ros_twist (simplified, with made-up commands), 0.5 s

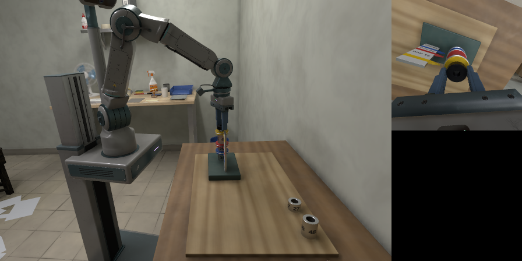R 510 47 1048, 0 0 -100, -57 82 0, 38. Camera 624 -803 1328, -24 91 -33, 97 24 -5

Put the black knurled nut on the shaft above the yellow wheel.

twist: {linear: {x: 0.000, y: 0.000, z: 0.001}, angular: {x: -0.01, y: -0.01, z: -0.06}}
gripper: {position: 0.000}
